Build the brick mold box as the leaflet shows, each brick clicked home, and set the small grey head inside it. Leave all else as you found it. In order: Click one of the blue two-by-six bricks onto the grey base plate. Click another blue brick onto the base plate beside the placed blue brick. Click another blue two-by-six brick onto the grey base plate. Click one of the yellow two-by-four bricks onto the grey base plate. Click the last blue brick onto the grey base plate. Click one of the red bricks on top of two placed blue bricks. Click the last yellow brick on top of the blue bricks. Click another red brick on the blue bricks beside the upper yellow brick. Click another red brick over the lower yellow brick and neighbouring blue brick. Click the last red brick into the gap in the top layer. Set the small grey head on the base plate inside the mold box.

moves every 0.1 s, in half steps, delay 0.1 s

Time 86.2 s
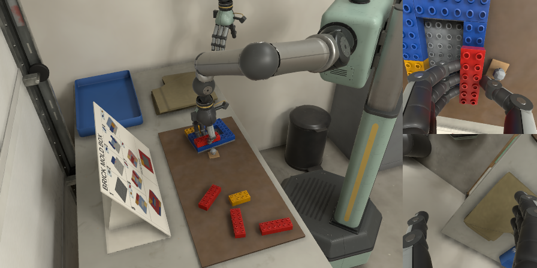C539 R518677621499600500447500415126t500425645i523574647m500574647r477574647e591590643 L493720513499600503542504409025t500522644i523480646m500480647r477480646e532613457

L503502499
L503500499
hold
Lt500469485i500518493r500518493
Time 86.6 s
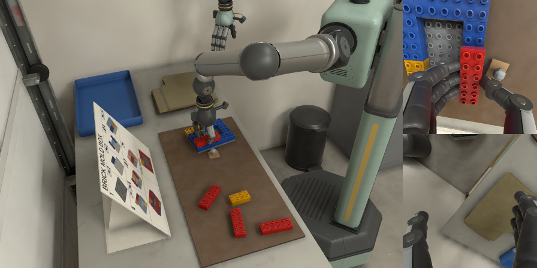C539 R518677621500600500447500415126t500425645i523574647m500574647r477574647e591590642 L493720513499600503542503409025t500522644i523480646m500480647r477480646e532613457

hold
Lt500476490i500514495m500515495r500514495
Lt500492498i500505499m500505499r500505499
L504498501t500501500i500499500m500499500r500499500
hold
Li500499500m500499500r500499500
L503496499t500500499i500499500
L503492499t500502500i500497500m500497500r500497500
L504480499t500507500i500492500m500491499r500492500
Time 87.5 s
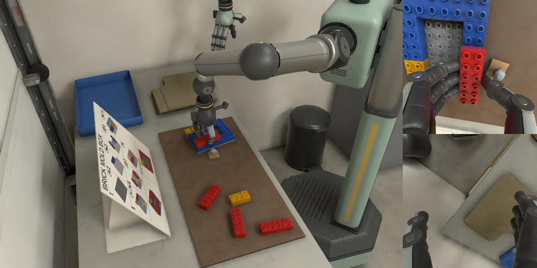C539 R518677621500600500447500415126t500425645i523574647m500574647r477574647e591590643 L493719513499600503542503409030t500525644i523477647m500477647r477477647e532613457

L506468495t500512501i500490500m500489500r500489500
L510470480503500503500t500509501m500492500r500492500
L516480469506500506500t500505501
L518494470508500507500e540562446
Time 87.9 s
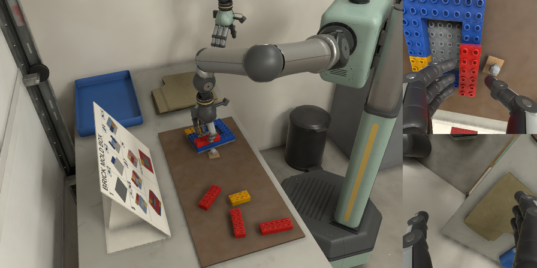C539 R518677622500600500447500415126t500425645i523574647m500574647r477574647e591590643 L494714510497600505542506409049t500534645i523468647m500468647r477468647e538618449

L516502476506500506500e533542462
L514506481505500504500
L511514487501500503500
L509528492
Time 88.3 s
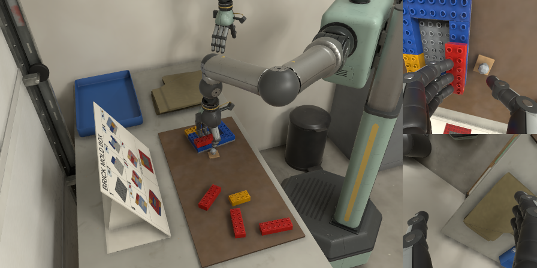C539 R518677621500600500447500415126t500425645i523574647m500574647r477574647e591590643 L496715505494599510542512410050t500535645i523467647m500467647r477467647e544623442

L509538490
L511544485
L512544483
Li500500502
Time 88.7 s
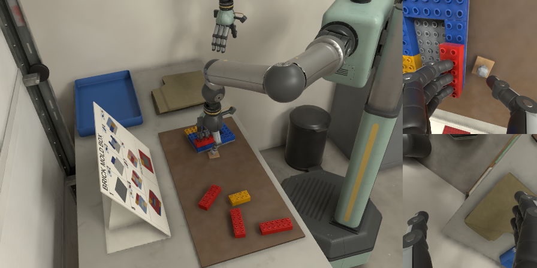C539 R519676622499600500447500415126t500425645i523574647m500574647r477574647e591590642 L497718504491599513541515410051t500535645i523467645m500466646r477467646e546619442

hold
Li500500503r500500502
L509534490m500502502
L508522494488500492500
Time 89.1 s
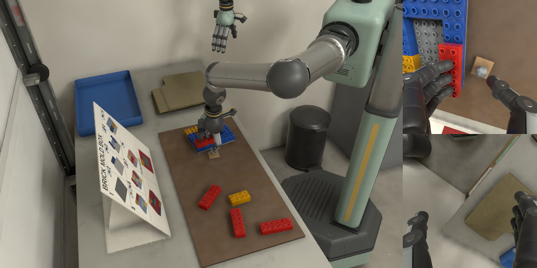C539 R519677622499600500447500415126t500425645i523574647m500574647r477574647e590590642 L497718504491599514541517410051t500535645i523467645m500466646r477467646e546618442

L504508499486500491500
L503494503483498493500i500499503m500502501e468582507
L501482504485498493500e472544510
L504474499r500497501e483498514
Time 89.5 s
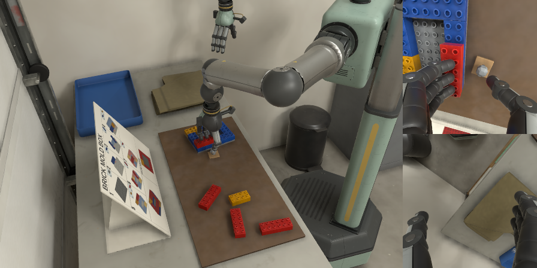C539 R518677621500600500447500415126t500425645i523574647m500574647r477574647e591590642 L496717505494599508541510410049t500535645i523469647m500468647r477468647e542629443

L515474486494500498500i500498501m500499500r500499500e501478504
L519478474496502501500i500500499e515480492
L517486466i500501498m500499499r500500499e522476490
L516490463498502499500
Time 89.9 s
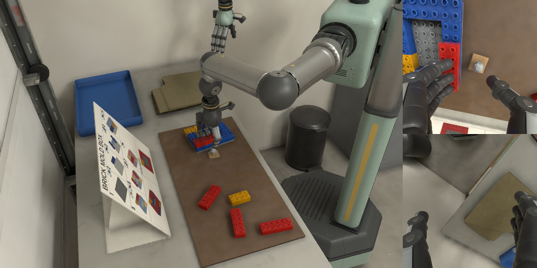C539 R518676621500600500447500415126t500425645i523574647m500574647r477574647e591590643 L498713501495600505541506409050t500535645i523467648m500468647r477467647e545624442

L523492446499502497500
L531494422497504497500
L539496401
L544496394498504499500
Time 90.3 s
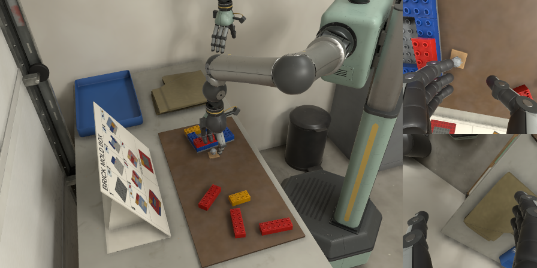C539 R518677621500600500447500415126t500425645i523574647m500574647r477574647e591590643 L504712485497600503539504408050t500535645i523467647m500467646r477467647e557607440

L546496389498504499500
L544498388496504499500
L543500390497506497500
L541502396497506497500
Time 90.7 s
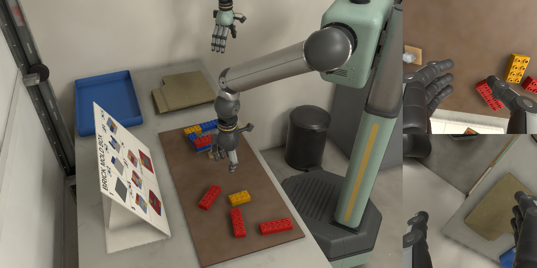C539 R518677621500600500447500415126t500425645i523574647m500574647r477574647e591590643 L511712464498600502537502407050t500535645i523467647m500467646r477467647e571596440

L536510411
L527524439498502499500
L518534464498502499500
L509534484498502499500
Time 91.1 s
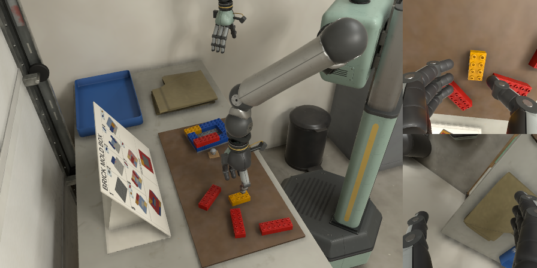C539 R518677621500600500447500415126t500425645i523574647m500574647r477574647e591590643 L518716447500600501534501406050t500535645i523467647m500467646r477467647e575595439

L504526495
hold
L504502501
hold
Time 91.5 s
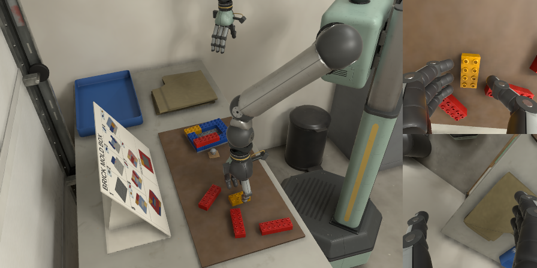C539 R518677621500600500447500415126t500425645i523574647m500574647r477574647e591590643 L518721445500600500533500406050t500535645i523467647m500467646r477467647e573597438

hold
L500512500t500497500i500503500m500503500r500503500
L498526499t500495500i500505500m500505500r500505500
L498528499t500495500i500505500r500505500
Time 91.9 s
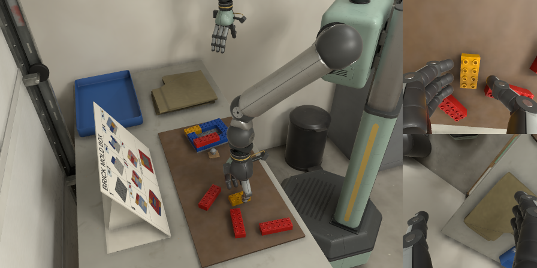C539 R518677621500600500447500415126t500425645i523574647m500574647r477574647e591590643 L518723445500600500533500406048t500534645i523468647m500468646r477468647e572598438

L502522501t500494500i500505500m500505500r500505500
L504510501t500494500i500505500m500505500r500505500
Lt500494500i500505500m500505500r500505500
Lt500494500i500505500m500505500r500505500
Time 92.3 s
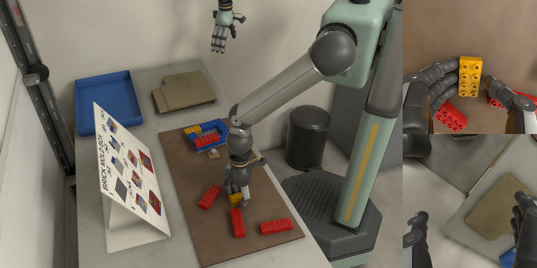C539 R518677621500600500447500415126t500425645i523574647m500574647r477574647e591590643 L518727445500600500534500406034t500527645i523475647m500475646r477474647e570600437

L502498501t500494500i500505500m500504500r500505500
Lt500494500i500505500m500504500r500505500
Lt500499500i500501500m500499500r500501500
Lt500486495i500507498m500506498r500506498
L502496501t500474488i500514495m500513496r500513495
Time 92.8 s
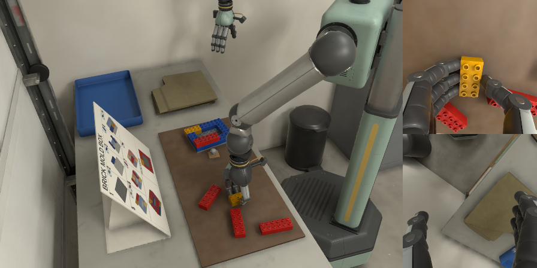C539 R518677621500600500447500415126t500425645i523574647m500574647r477574647e591590643 L518727445500600500534500406029t500524646i523478647m500477647r477477647e570600437

L502482501t500466481i500519492m500518493r500518493
L501462503t500467483m500518494
L501432511i500520492r500519493
L500412525500498500500i500520493m500519494
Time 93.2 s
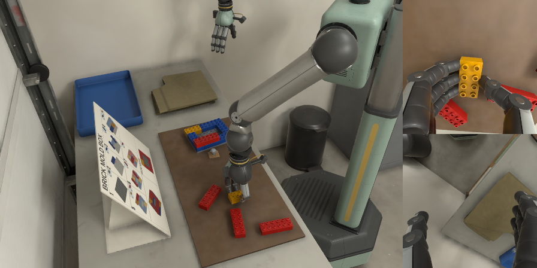C539 R518677621500600500447500415126t500425645i523574647m500574647r477574647e591590643 L518722446500600500533500406025t500521644i523479647m500478646r477478646e574596439

L499434565500496500500
L492472604500496500500
L488494624500496500500
L490502625500496500500
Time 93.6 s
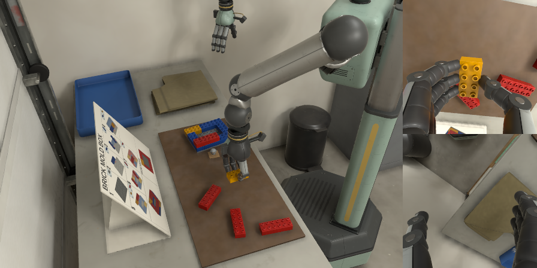C539 R518677621500600500447500415126t500425645i523574647m500574647r477574647e591590642 L516710465499600500536500407025t500521644i523479647m500478646r477478646e572594440

L491502627500496500500
L494500626502496501500
L494498611501496503500
L494500599
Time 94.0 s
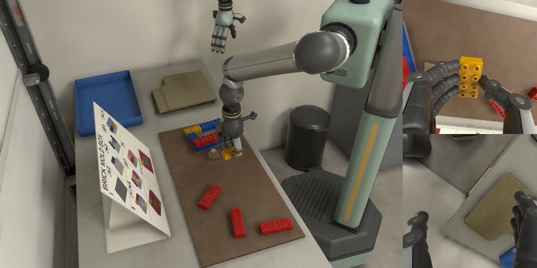C539 R518677621500600500447500415126t500425645i523574647m500574647r477574647e591590643 L514711489499600500539500408025t500521644i523479647m500478646r477478646e556606441

L494500586500498500500
L495500568500498500500e437576514
L496498551502496501500e455534522
L498496546e464482533
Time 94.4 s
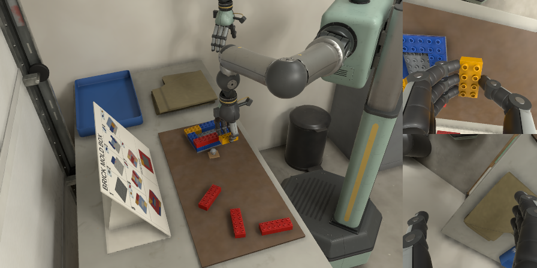C539 R518677621500600500447500415126t500425645i523574647m500574647r477574647e591590642 L513711506499600500540500408025t500521644i523479647m500478646r477478646e543619444

L498496546e464450547
L499498550501498503500e466438556
L498498554e466444561
L499500550e467462557
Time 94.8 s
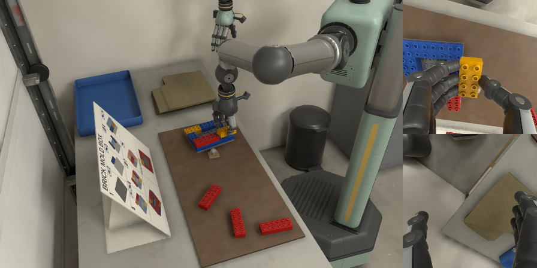C539 R518677621500600500447500415126t500425645i523574647m500574647r477574647e591590643 L512711516498600500542501409025t500521644i523479647m500478646r477478646e536607455

L499508529e477488533
L501512509e488504511
Le497504503
hold
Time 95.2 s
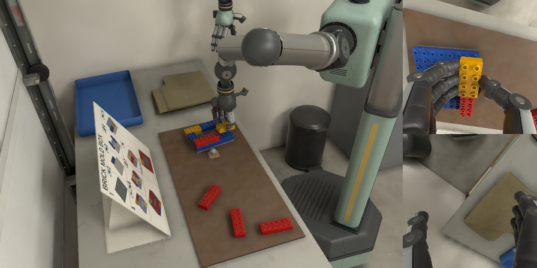C539 R518677621500600500447500415126t500425645i523574647m500574647r477574647e591590642 L511713521498600500542501409025t500521644i523479647m500478646r477478646e533606459

hold
hold
L502506501503498499500
L503514499505498497500
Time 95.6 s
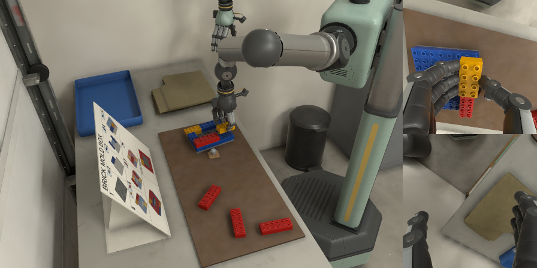C539 R518677621500600500447500415126t500425645i523574647m500574647r477574647e591590643 L511713521498600501542502409025t500521644i523479647m500478646r477478646e533606459

L501518498
L501518498502500501500
L501514498
L502512501
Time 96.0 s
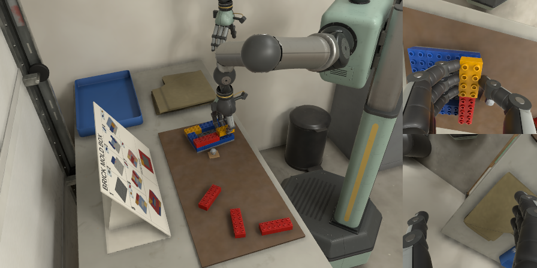C539 R518677621500600500447500415126t500425645i523574647m500574647r477574647e591590642 L511717521499600503543503410025t500521644i523479647m500478646r477478646e533609458

L502510501t500469485m500519493
L503510499
L503510497
L505510497
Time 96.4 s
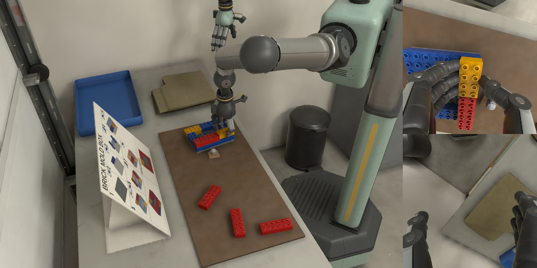C539 R518677621500600500447500415126t500425645i523574647m500574647r477574647e591590643 L511720521499600503543503410025t500521644i523479647m500478646r477478646e532610458

L503506497
L503500499
hold
hold
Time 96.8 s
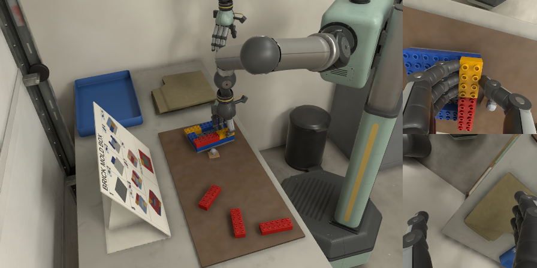C539 R518677621500600500447500415126t500425645i523574647m500574647r477574647e591590642 L511720521499600503542503410025t500521644i523479647m500479646r477478646e532610458

hold
L503498499t500476490i500515495m500514495r500515495
Lt500492498i500505499m500505499r500505499
L502496501t500501500i500499500m500499500r500499500
hold
Li500499500m500499500r500499500
L504494499t500500499
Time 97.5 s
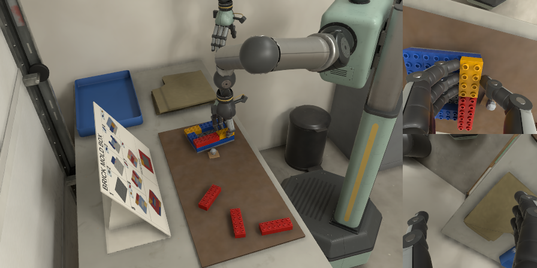C539 R518677621500600500447500415126t500425645i523574647m500574647r477574647e591590642 L511720521499600503543503410029t500524645i523477647m500477646r477476647e532610459

L504480499t500502500i500497500m500497500r500497500
L504468495502500501500t500507500i500493500m500493500r500493500
L510470482505500504500t500511500i500490500m500490500r500490500
L518482470506500506500t500509500i500493500m500493500r500493500
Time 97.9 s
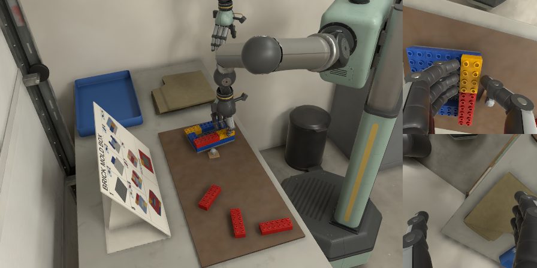C539 R518677621500600500447500415126t500425645i523574647m500574647r477574647e591590643 L512715519498600505543505410040t500529645i523471647m500471647r477470647e536612453

L518496468506502506500e541558444
L515504471506504506500r500499500e539526462
L510514480e526502479
L510526488
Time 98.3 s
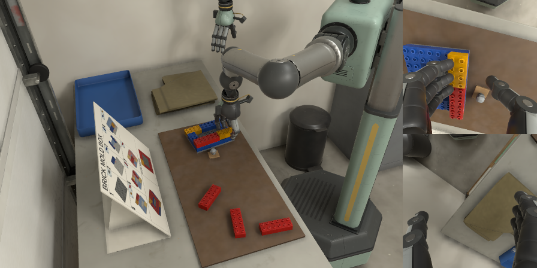C539 R518677621500600500447500415126t500425645i523574647m500574647r477574647e591590642 L514715514494599510541511409049t500534645i523467647m500467647r477467647e545618443

L508532494
L507534490i500499500e495524496
L509534486e495530494
L508530488i500497502e490536499
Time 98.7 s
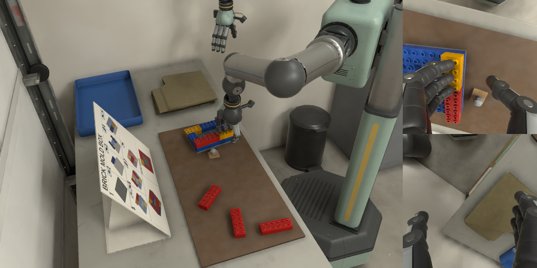C539 R519676621499600500447500415126t500425645i523574647m500574647r477574647e591590642 L514718513492599512541514410049t500534645i523469645m500468646r477469646e546617442

hold
Li500498503r500498502
Li500497503m500500502
L506514495490500493500
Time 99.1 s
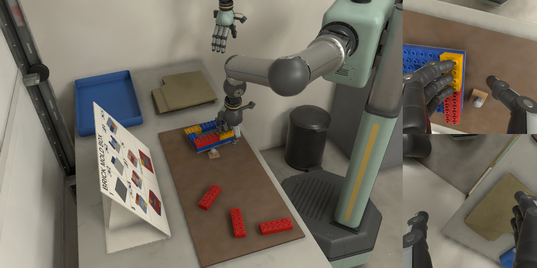C539 R519677621500600500447500415126t500425645i523574647m500574647r477574647e590590642 L514718513492599513541516410049t500534645i523468645m500467646r477468646e547617442

L502492501486500491500i500496503r500497502e465568510
L500472506483500493500i500496503r500497502e460536519
L504468495e484506512
L515476478494502498500i500499500r500500499e514480496
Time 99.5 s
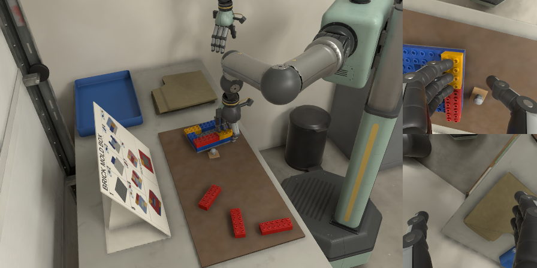C539 R517677621500600500447500415126t500425645i523574647m500574647r477574647e591590642 L513715514496600506541508409050t500534645i523465648m500467647r477466648e542623444

L518480464496502499500i500502498m500500499r500502499e528460490
L517486459498502499500
L517492447498502499500i500502499
L523496428498504499500
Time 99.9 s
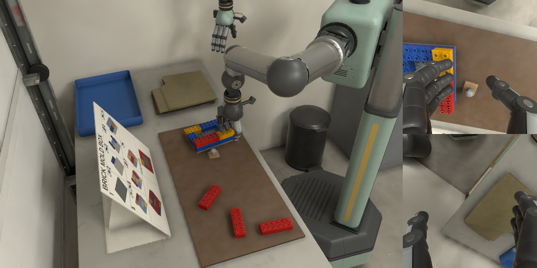C539 R518676621500600500447500415126t500425645i523574647m500574647r477574647e591590642 L517712506496600505540506408050t500534645i523466647m500467647r477467647e551611441

L530496413498506499500
L533496401498508499500e585442489
L536496392498508499500e588452492
L535498389499506497500
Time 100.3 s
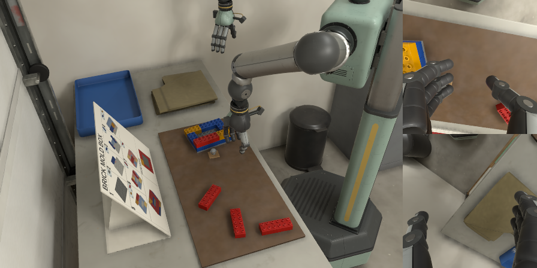C539 R518677621500600500447500415126t500425645i523574647m500574647r477574647e591590643 L522712486497600503535504407050t500534645i523467647m500467646r477467647e570597439

L535498387499506497500
L537498390498508499500
L536496392498508499500
L537496388498508499500
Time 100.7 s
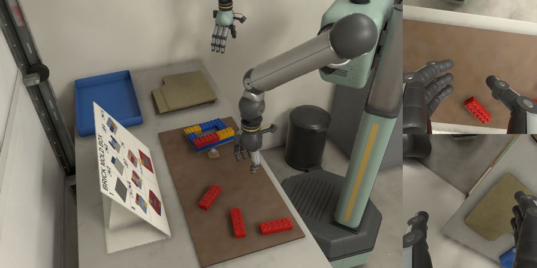C539 R518677621500600500447500415126t500425645i523574647m500574647r477574647e591590642 L530712459499600503530503405050t500534645i523467647m500467646r477467647e586589441

L537498390498508499500
L535498389496506499500
L535498389496506499500
L535500396498508499500
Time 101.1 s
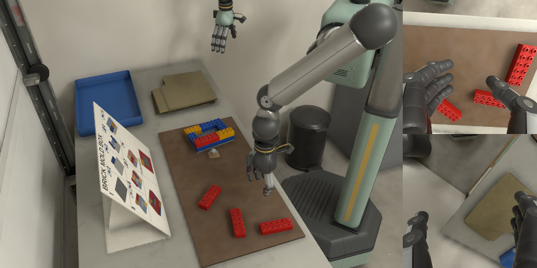C539 R518677621500600500447500415126t500425645i523574647m500574647r477574647e591590642 L537712435499600501525501403050t500534645i523467647m500467646r477467647e592587442

L533504401498508499500
L525516428498506499500e485506495
L518528451498504499500e476512490
L510532474498504499500
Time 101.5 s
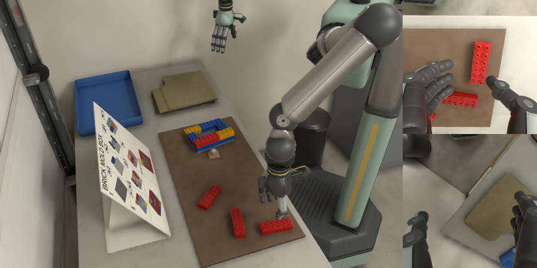C539 R518677621500600500447500415126t500425645i523574647m500574647r477574647e591590643 L542716418500600501520501402050t500534645i523467647m500467646r477467647e591588441

L504528493
L504516499
hold
hold
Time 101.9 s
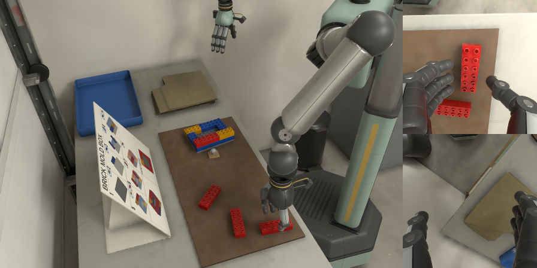C539 R518677621500600500447500415126t500425645i523574647m500574647r477574647e591590643 L543720416500600500519500402050t500534645i523467647m500467646r477467647e589590439

hold
L499518502t500498500i500502500m500502500r500502500
L499536502t500496500i500505500m500505500r500505500
L500536500i500505500r500505500
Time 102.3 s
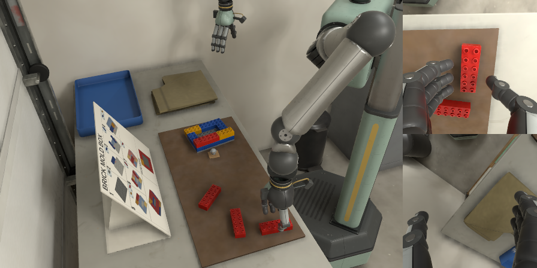C539 R518677621500600500447500415126t500425645i523574647m500574647r477574647e591590643 L542722417500600500519500402049t500534645i523468647m500468646r477468647e588593438

L500524500t500495500i500505500m500505500r500505500
L504510501t500496500i500505500m500505500r500506500
L504500501t500496500i500505500m500505500r500506500
Lt500496500i500505500m500505500r500506500
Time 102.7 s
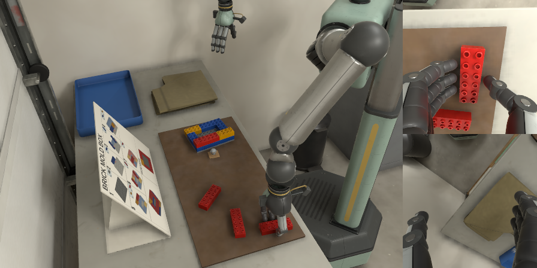C539 R518677621500600500447500415126t500425645i523574647m500574647r477574647e591590643 L542727417500600500519500402037t500529645i523475647m500474646r477475647e586595437

Lt500496500i500505500m500505500r500506500
L502500501498500499500t500496500i500505500m500505500r500506500
Lt500496500i500505500m500505500r500506500
Lt500501500i500501500m500505500r500501500
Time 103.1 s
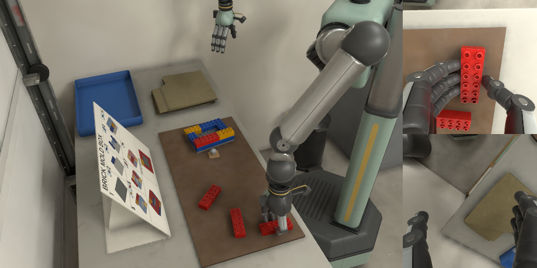C539 R518677621500600500447500415126t500425645i523574647m500574647r477574647e591590643 L542727417500600500519499402029t500526645i523479647m500479647r477480647e586595437

L502496501t500493498i500503499m500503499r500504498
L503484499t500480493i500510497m500508497r500510496
L502464501t500468485i500516494m500514494r500516493
L502432507t500466484i500518493m500516494r500518493
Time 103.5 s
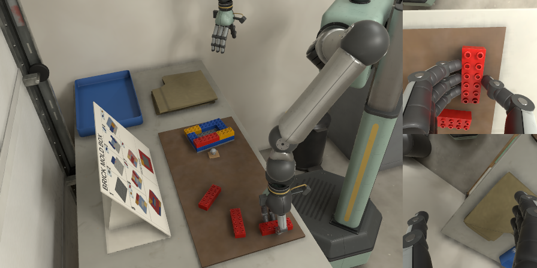C539 R518677621500600500447500415126t500425645i523574647m500574647r477574647e591590643 L542725417500600500519499402027t500525644i523480647m500481646r477481647e587593438

L498412520500502500500i500519493m500517494r500519493
L486432557500516500500
L474468595502532501500
L468490614502538501500
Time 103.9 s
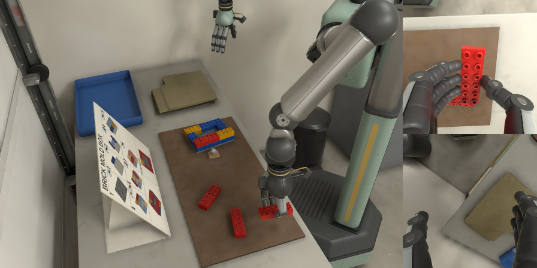C539 R518677621500600500447500415126t500425645i523574647m500574647r477574647e591590643 L540710425500600499511499401025t500524644i523480647m500481646r477481646e591583444

L467498618500538500500
L467502618500538500500
L470500616502536501500
L468500620502538501500
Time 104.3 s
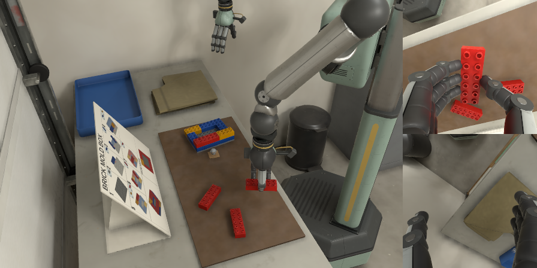C539 R518677621500600500447500415126t500425645i523574647m500574647r477574647e591590642 L533710450500600499482499402025t500524644i523480647m500481646r477481646e583582446

L469500618502538501500
L467500618502536501500
L468500616500536500500
L468500616500538500500
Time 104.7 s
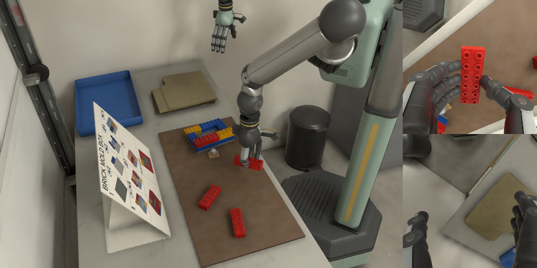C539 R518677621500600500447500415126t500425645i523574647m500574647r477574647e591590643 L524710479500600499452499412025t500524644i523480647m500481646r477481646e568587446

L468500616501536503500
L470500614501534503500
L473498605502532501500e410540532
L470498602502532501500e412522552
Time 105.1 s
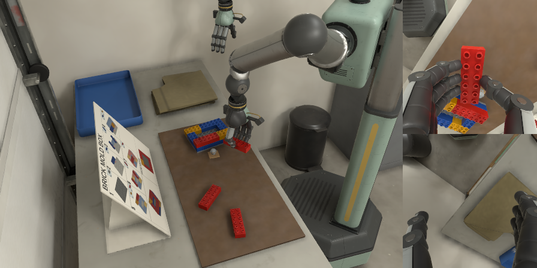C539 R518677621500600500447500415126t500425645i523574647m500574647r477574647e591590643 L519711501499600499433499425025t500524644i523480647m500481646r477481646e549597451

L471498598502532501500
L472498602502532501500
L470498608501534503500
L472498602501532503500
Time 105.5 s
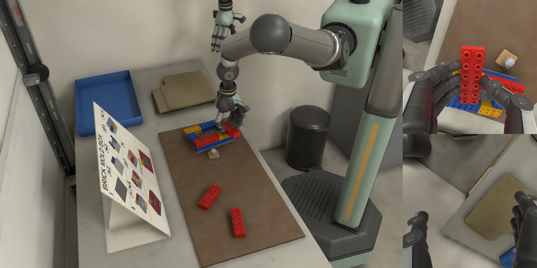C539 R518677621500600500447500415126t500425645i523574647m500574647r477574647e591590643 L512711522499600499418499443025t500524644i523480647m500481646r477481646e533595469

L480498584502526501500
L488500553502518501500
L497506524
L501510504m500518493
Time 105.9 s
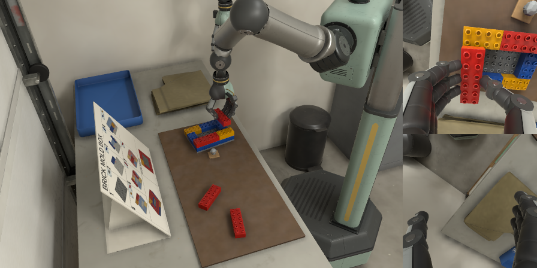C539 R518677621500600500447500415126t500425645i523574647m500574647r477574647e591590642 L508712538498600499409498459025t500524644i523480647m500481646r477481646e527592482

L503506499
hold
hold
L503506503499502496500
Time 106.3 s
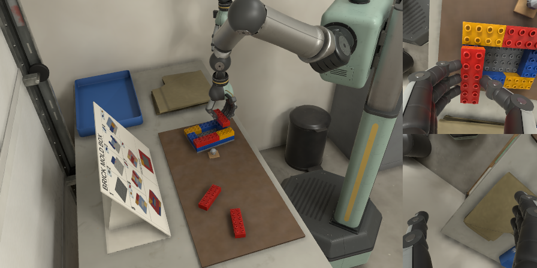C539 R518677621500600500447500415126t500425645i523574647m500574647r477574647e591590642 L508713538498600500409499458025t500524644i523480647m500481646r477481646e526593482

L503514505498504493500
L501518503
L503518499499500497500
L505514497
